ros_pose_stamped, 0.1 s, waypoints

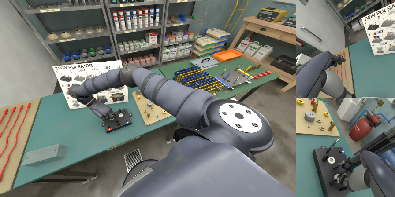R 494 -53 57, -6 -4 -100, -90 -44 7, 4, tips 15 37 124, 24 57 125, 7 55 126, -10 42 58, -22 41 52. L 574 265 348, 0 0 -100, -100 0 0, 96, tips 15 12 123, 21 -106 124, 4 -106 125, -13 -107 122, -28 -104 102. Base. Head -39 51. Camera 110 -48 606, 49 -39 -78, -63 -78 0
right_pose: {position: {x: 0.4938, y: -0.0527, z: 0.0574}, orientation: {x: 0.847, y: -0.530, z: -0.015, w: 0.033}}
right_gripper: {position: 0.0041}
right_thumb: {thumb_x: 0.0151, thumb_y: 0.0368, thumb_z: 0.1245}
right_index: {index_x: 0.0239, index_y: 0.0571, index_z: 0.1255}
right_middle: {middle_x: 0.0066, middle_y: 0.0547, middle_z: 0.1255}
right_ring: {ring_x: -0.0097, ring_y: 0.0423, ring_z: 0.0579}
right_little: {little_x: -0.0218, little_y: 0.0412, little_z: 0.0523}
left_pose: {position: {x: 0.5737, y: 0.2646, z: 0.3480}, orientation: {x: 0.707, y: -0.707, z: 0.000, w: 0.000}}
left_gripper: {position: 0.0960}
left_thumb: {thumb_x: 0.0151, thumb_y: 0.0120, thumb_z: 0.1231}
left_index: {index_x: 0.0211, index_y: -0.1057, index_z: 0.1242}
left_middle: {middle_x: 0.0040, middle_y: -0.1062, middle_z: 0.1253}
left_ring: {ring_x: -0.0125, ring_y: -0.1069, ring_z: 0.1215}
left_little: {little_x: -0.0281, little_y: -0.1044, little_z: 0.1022}
base: {forward: 0.0000, left: 0.0000, turn_left: 0.000}
head: {pan: -0.678, tilt: 0.890}

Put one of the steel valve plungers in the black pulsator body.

right_pose: {position: {x: 0.4951, y: -0.0512, z: 0.0474}, orientation: {x: 0.847, y: -0.531, z: 0.007, w: 0.020}}
right_gripper: {position: 0.0004}
right_thumb: {thumb_x: 0.0153, thumb_y: 0.0441, thumb_z: 0.1224}
right_index: {index_x: 0.0230, index_y: 0.0534, index_z: 0.1243}
right_middle: {middle_x: 0.0064, middle_y: 0.0518, middle_z: 0.1243}
right_ring: {ring_x: -0.0098, ring_y: 0.0417, ring_z: 0.0583}
right_little: {little_x: -0.0215, little_y: 0.0412, little_z: 0.0522}
left_pose: {position: {x: 0.5729, y: 0.2649, z: 0.3473}, orientation: {x: 0.707, y: -0.707, z: 0.000, w: 0.000}}
base: {forward: 0.0001, left: 0.0000, turn_left: 0.001}
head: {pan: -0.675, tilt: 0.889}
